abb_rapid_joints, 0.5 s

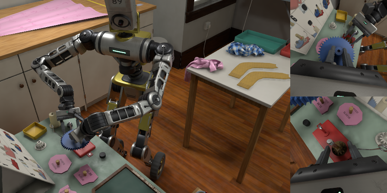R joints 58 46 -77 115 -135 56 35, 473 -89 44, 49 38 -78, 61 -79 0, 56. L joints 68 9 -39 50 85 -93 110, 563 12 155, -14 -69 -70, -98 20 0, 23. Torso joints 340. Base. Camera 1176 589 931, -74 -31 -59, -39 92 0
T_ROB_R: MoveAbsJ [57.8,46.4,-77.0,114.8,-134.9,56.1,34.8], vmax, fine, tool0;
T_ROB_R: g_MoveTo 56.2;
T_ROB_L: MoveAbsJ [67.8,9.0,-39.4,50.3,85.4,-93.5,109.7], vmax, fine, tool0;
T_ROB_L: g_MoveTo 22.9;
Set_torso [339.8];
Set_base [0.0,0.0,0.0];

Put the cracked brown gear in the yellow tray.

T_ROB_R: MoveAbsJ [57.7,46.1,-77.0,114.4,-134.9,55.8,34.6], vmax, fine, tool0;
T_ROB_R: g_MoveTo 0.1;
T_ROB_L: g_MoveTo 0.5;
